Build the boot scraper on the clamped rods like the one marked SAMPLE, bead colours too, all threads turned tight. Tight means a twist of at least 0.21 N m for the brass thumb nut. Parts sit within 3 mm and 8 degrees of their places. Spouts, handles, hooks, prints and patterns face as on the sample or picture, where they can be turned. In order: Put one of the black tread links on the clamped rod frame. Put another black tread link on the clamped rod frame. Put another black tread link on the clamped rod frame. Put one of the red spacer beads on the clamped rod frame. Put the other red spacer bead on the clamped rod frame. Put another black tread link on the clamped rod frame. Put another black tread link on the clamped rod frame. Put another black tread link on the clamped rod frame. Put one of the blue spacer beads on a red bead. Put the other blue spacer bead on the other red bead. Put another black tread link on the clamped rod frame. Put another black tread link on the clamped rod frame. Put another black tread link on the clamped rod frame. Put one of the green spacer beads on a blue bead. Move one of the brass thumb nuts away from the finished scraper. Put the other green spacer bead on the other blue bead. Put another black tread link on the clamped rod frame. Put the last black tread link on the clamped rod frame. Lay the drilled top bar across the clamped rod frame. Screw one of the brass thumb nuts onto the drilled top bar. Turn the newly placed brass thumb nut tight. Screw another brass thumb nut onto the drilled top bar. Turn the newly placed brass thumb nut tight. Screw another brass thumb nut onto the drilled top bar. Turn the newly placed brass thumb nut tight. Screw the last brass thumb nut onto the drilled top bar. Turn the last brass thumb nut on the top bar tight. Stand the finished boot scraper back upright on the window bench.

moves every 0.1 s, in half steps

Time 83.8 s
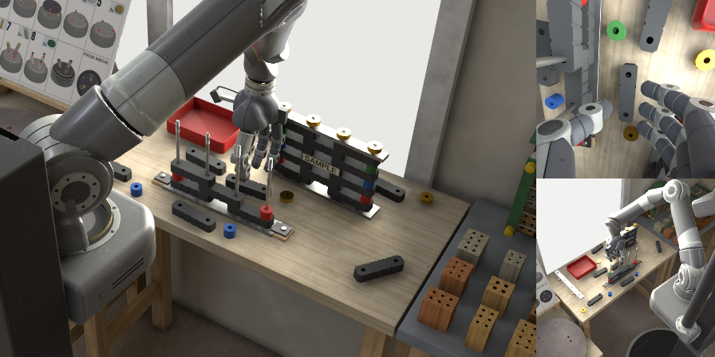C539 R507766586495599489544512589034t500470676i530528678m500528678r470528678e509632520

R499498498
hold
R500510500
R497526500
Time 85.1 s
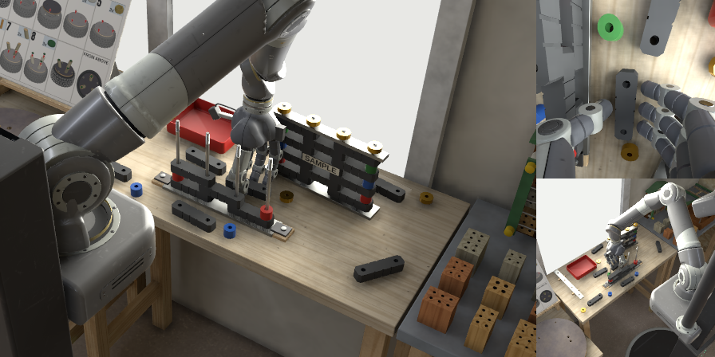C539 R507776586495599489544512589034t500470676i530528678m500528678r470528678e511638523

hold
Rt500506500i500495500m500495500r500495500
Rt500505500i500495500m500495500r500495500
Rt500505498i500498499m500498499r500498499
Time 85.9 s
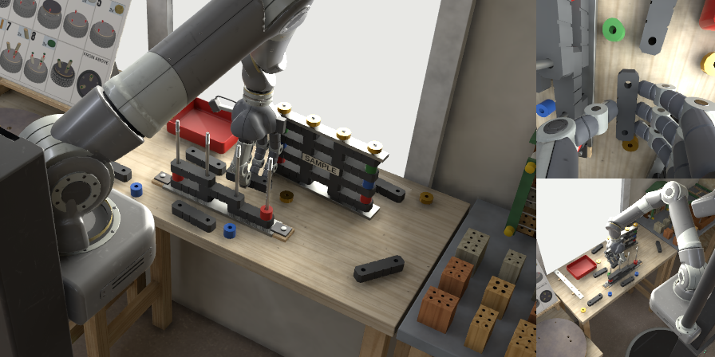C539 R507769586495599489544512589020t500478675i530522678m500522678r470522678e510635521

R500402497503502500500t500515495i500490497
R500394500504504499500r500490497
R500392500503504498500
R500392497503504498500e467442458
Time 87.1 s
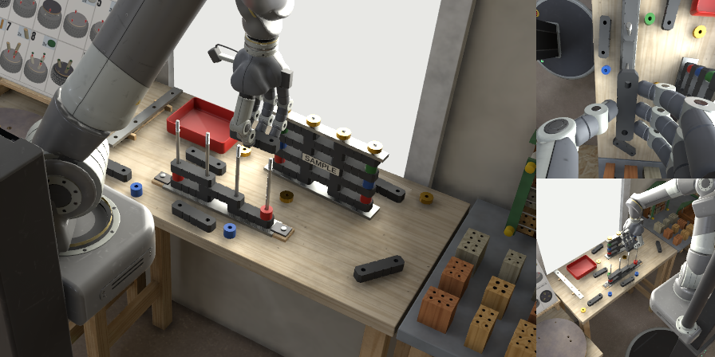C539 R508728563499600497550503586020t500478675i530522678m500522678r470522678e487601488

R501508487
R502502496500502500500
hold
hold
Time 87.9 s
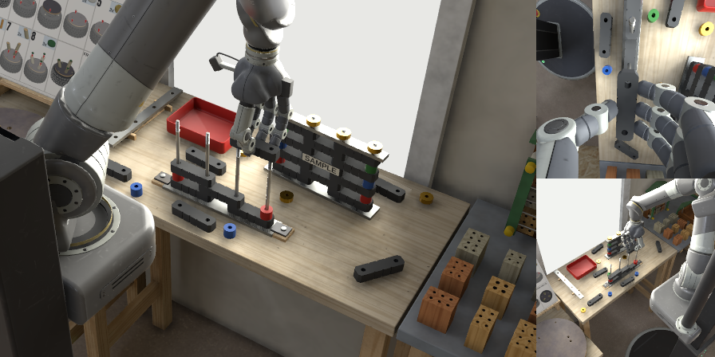C539 R508732562498600496551504586020t500478675i530522678m500522678r470522678e489603489

R500512500
R501512502
hold
hold
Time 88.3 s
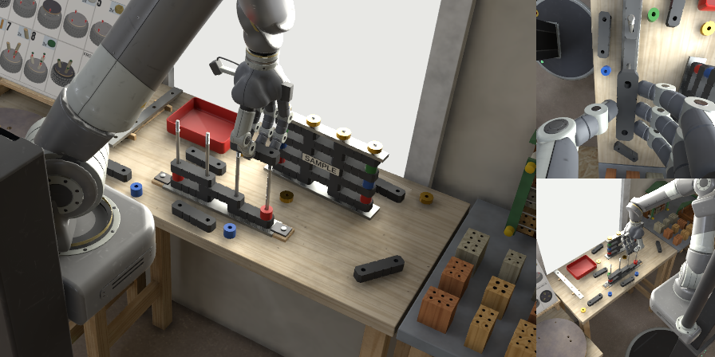C539 R508734562498600496551504586020t500478675i530522678m500522678r470522678e491604489

hold
R499530498
R500562500
R501578502
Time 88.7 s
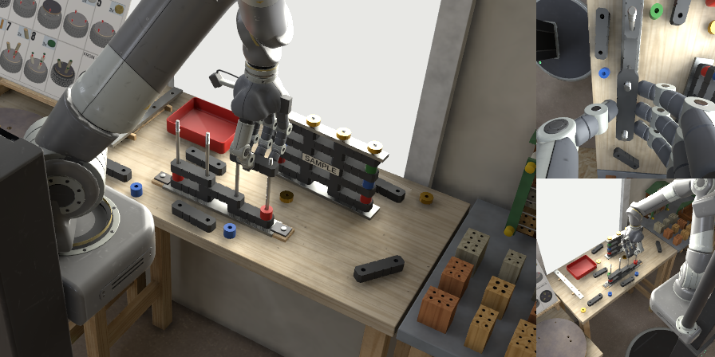C539 R508743562498600496551504586020t500478675i530522678m500522678r470522678e495606492

R500582500
R499582498e542542534
R499576498e538542532
R500560500
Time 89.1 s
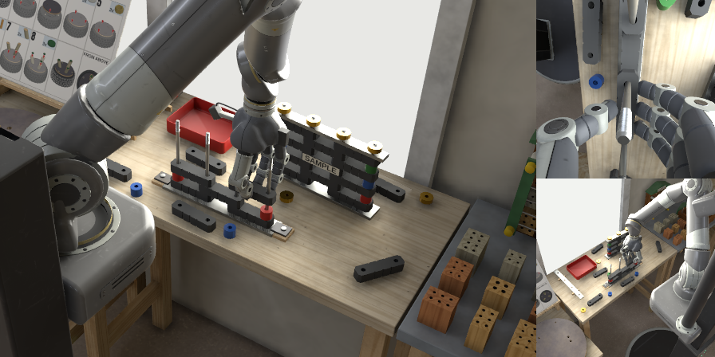C539 R508761562497600496551505586020t500478675i530522678m500522678r470522678e504616500

R500540500
R500520500
hold
hold
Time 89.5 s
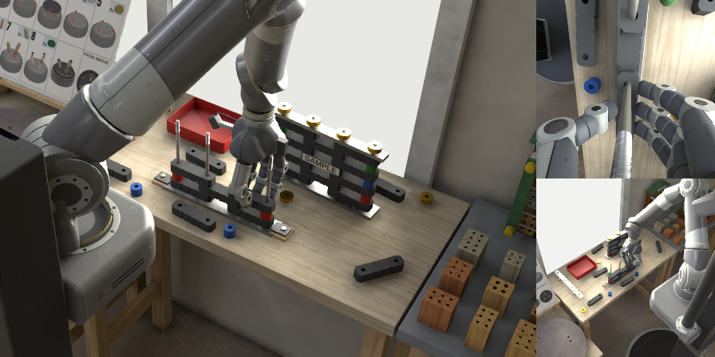C539 R508765562498600496551504586020t500478675i530522678m500522678r470522678e506619503

hold
Rt500507498i500495499m500495499r500496499
Rt500499500i500499500m500499500r500499500
Rt500499500i500502500m500502500r500502500
Rt500498500i500503500m500503500r500503500
Rt500497500i500504500m500504500r500504500
Rt500493500i500506500m500506500r500506500
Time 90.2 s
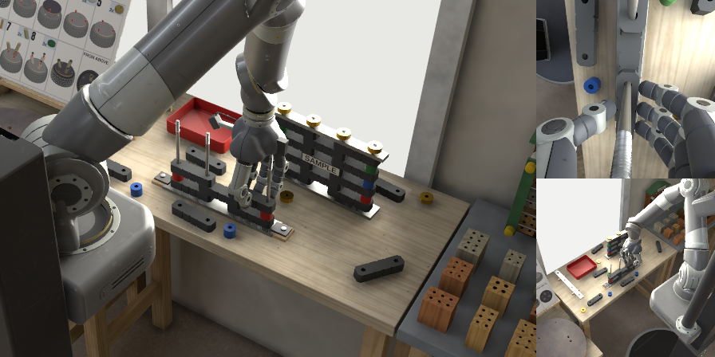C539 R508765562498600496551504586028t500475675i530526678m500526678r470526678e506619502

Rt500493500
hold
hold
hold
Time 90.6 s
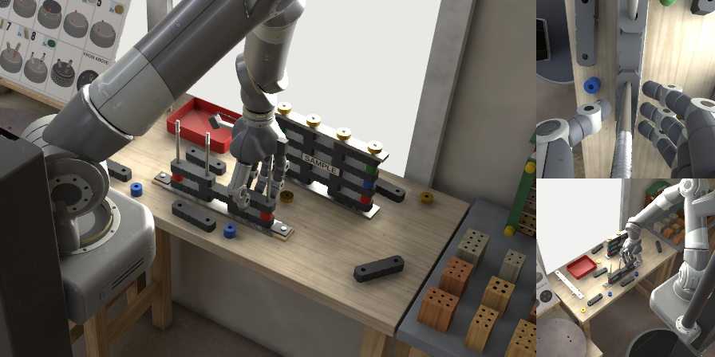C539 R508765562498600496551504586038t500469676i530530678m500530678r470530678e506619503

R500482500
R500448500t500499500
R500416500
R499398498e453450453
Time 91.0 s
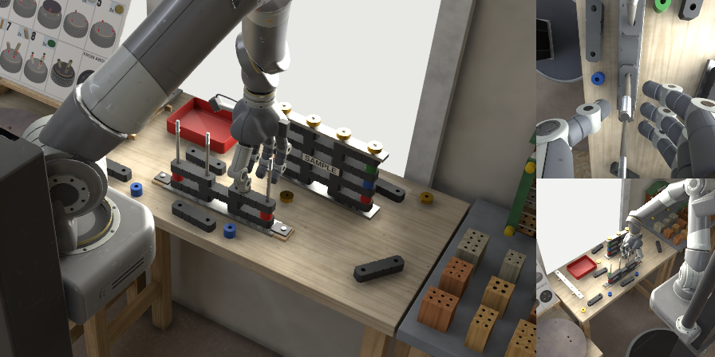C539 R508751562498600497551504586038t500468676i530530678m500530678r470530678e501612498

R499390498e447450452
R500386500500500500500e440450455
R480400510e442458471
R448430523
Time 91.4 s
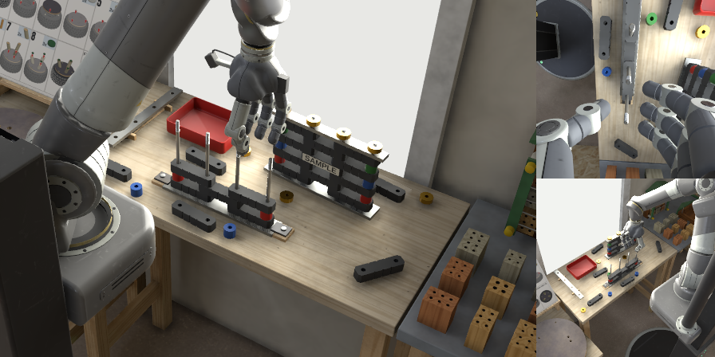C539 R505728563499600497551503586039t500468676i530530678m500530678r470530678e487601488

R418464537
R403492546500500500500
R398506547
R397510546503502500500e491502539
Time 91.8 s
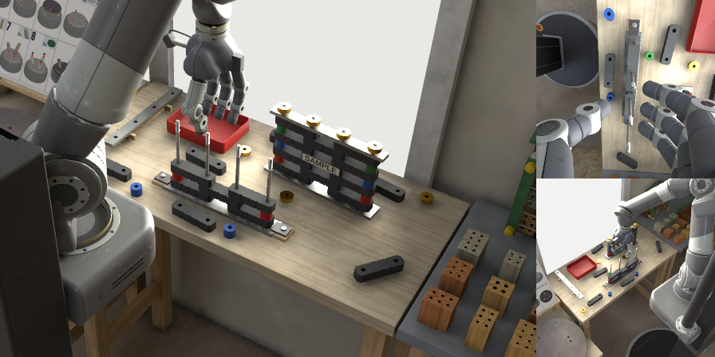C539 R484727573500600497551502586039t500468676i530530678m500530678r470530678e480598495

R395510547e493506542
R395510547e491508549
R395510547e487510554
R395510547503500500500e487512557
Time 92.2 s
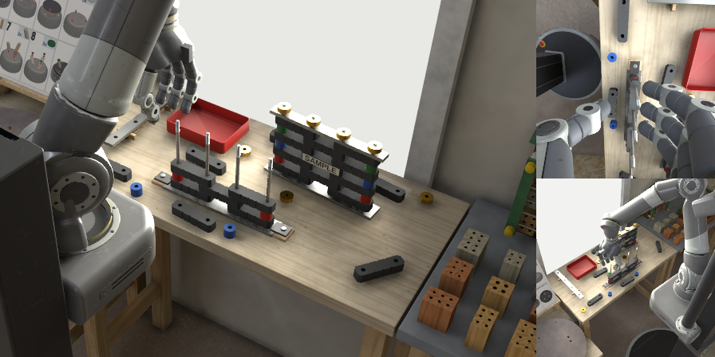C539 R460729584500600498552502586039t500468676i530530678m500530678r470530678e478600506

R397510546e486516559
R398510547e482518563
R403522544e481524569
R412540539503500500500e482532573
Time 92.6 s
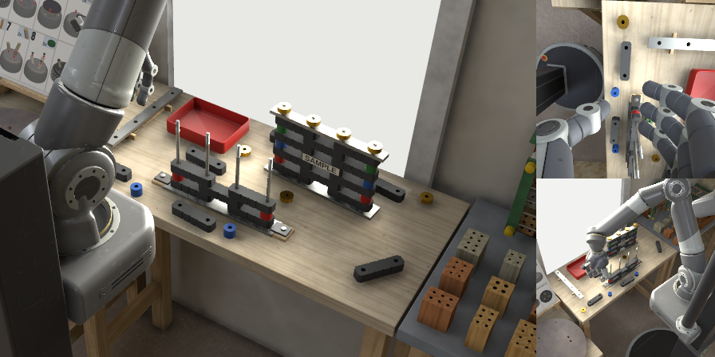C539 R438733594500600499552501586039t500468676i530530678m500530678r470530678e474605521

R438566528e490540571
R474594512e500548567
R497606502e506550562
R503602498e506548555
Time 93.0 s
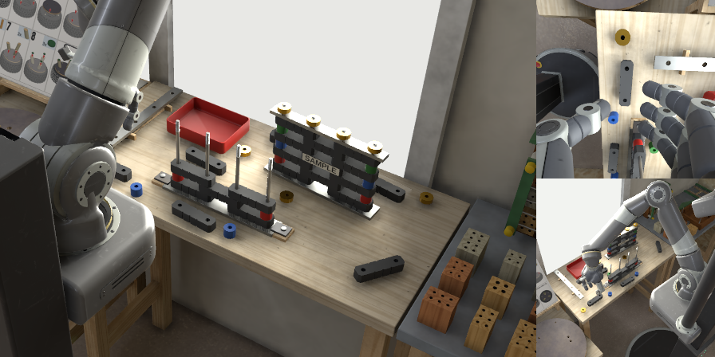C539 R432754596500600499552501585039t500468676i530530678m500530678r470530678e473615537

R503586498e501544546
R502566499e500536534
R502542499
R504516499
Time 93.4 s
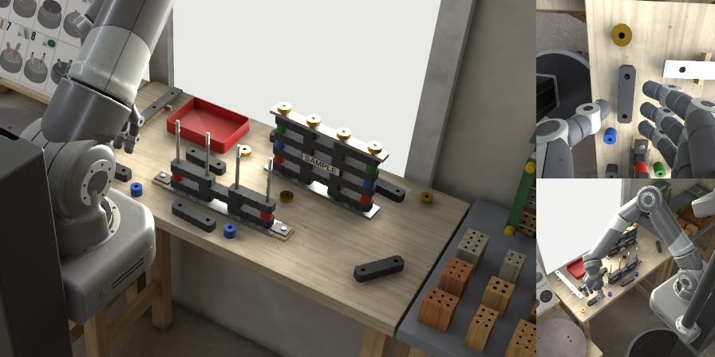C539 R432767596500600499552501586039t500468676i530530678m500530678r470530678e473623545

R503502498
hold
R500500500
R501508502
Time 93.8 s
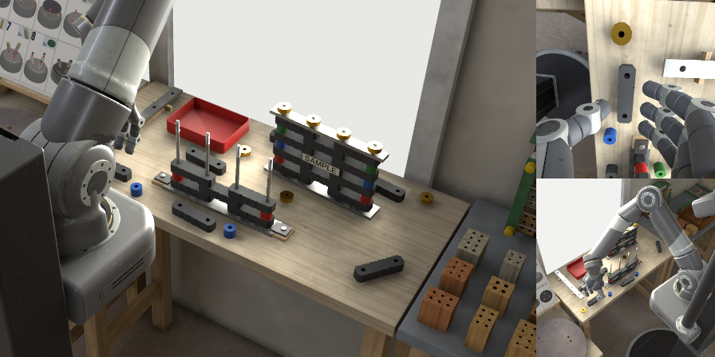C539 R432767596500600500552500585039t500468676i530530678m500530678r470530678e473623545

R501524502
R501536502
R501540502
R498532501
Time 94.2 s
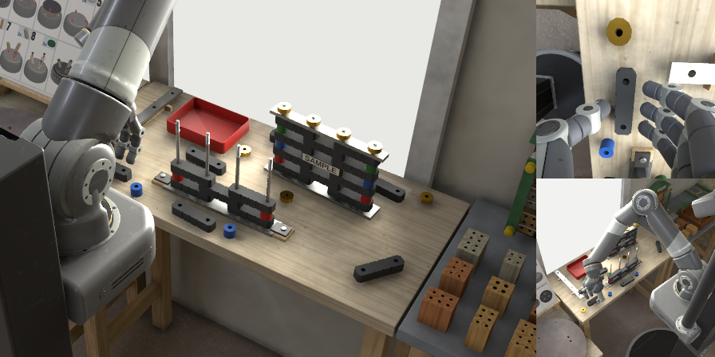C539 R432775597500600500552500585039t500468676i530530678m500530678r470530678e472627549

R500522500
R499512498
R502504499
R502500499
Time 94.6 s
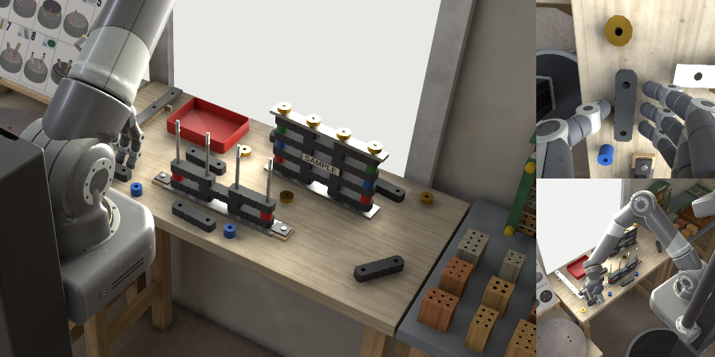C539 R432777597500600500552500586039t500468676i530530678m500530678r470530678e472629551

hold
hold
Rt500508500i500491500m500491500r500492500
Rt500502500i500498500m500498500r500499500
Rt500509498i500495499m500495499r500495499
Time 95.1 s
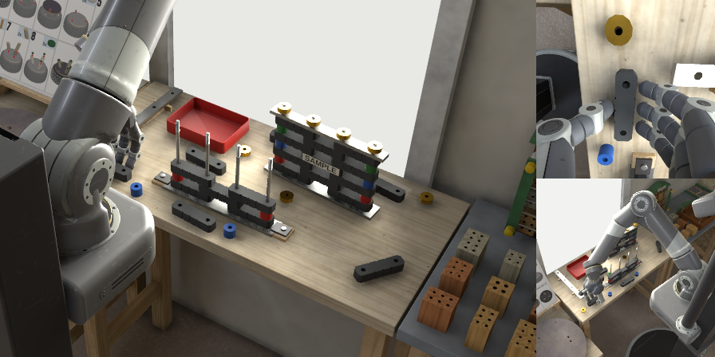C539 R432777596500600500552500586031t500471676i530526678m500525678r470526678e472629551

R500500500t500504500i500494500m500494500r500495500
Ri500495500m500495500r500496500
Rt500503501i500495500m500495500r500496500
Rt500502499i500498499m500498499r500499499
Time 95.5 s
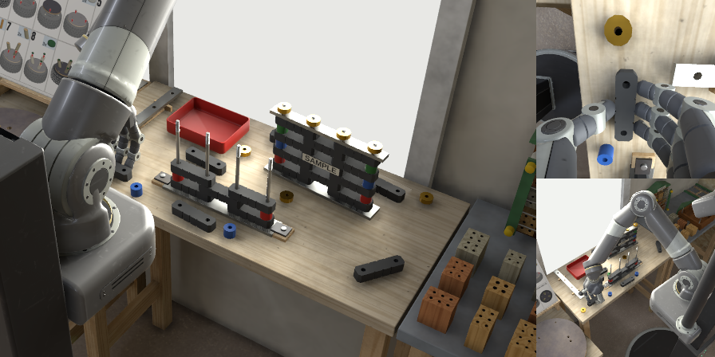C539 R432777597500600500552500585023t500475676i530521678m500521678r470522678e472629551

Rt500511496i500494498m500494498r500495498
Rt500519492i500490496m500490496r500491497
Rt500519492m500489496r500491497
R500482500t500519492i500489496m500489496r500490497
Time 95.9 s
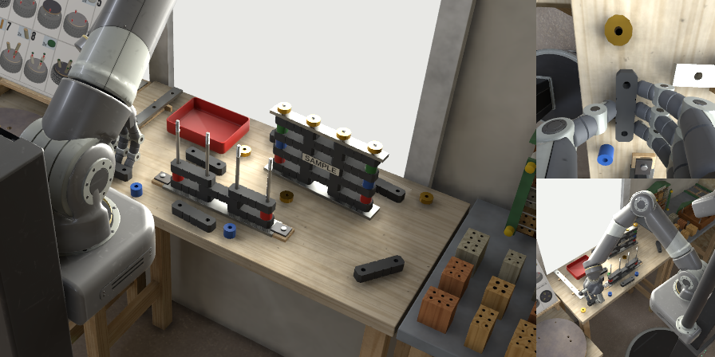C539 R432777596500600500552500585020t500477674i530520678m500521678r470521677e471629551

R500450500t500518493
R500418500m500488496e507452455
R499398498502500499500e507444442
R502388499
